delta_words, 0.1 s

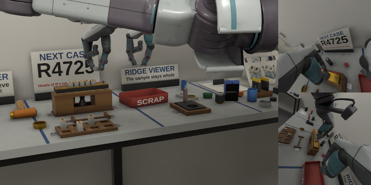R -5 267 1584, -4 100 1, -100 -4 6, 9, tips 21 37 153, 24 76 155, 9 55 79. L -161 269 1516, -3 100 1, 90 3 -44, 8, tips 21 -38 153, 24 -78 154, 9 -56 78. Base. Camera 1240, 0 24 97, 100 1 0

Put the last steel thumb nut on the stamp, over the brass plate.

R right 0 close 9t502513497i502489497m500500500 L right 0 close 8t502490497i501508498m500500500 B494531500
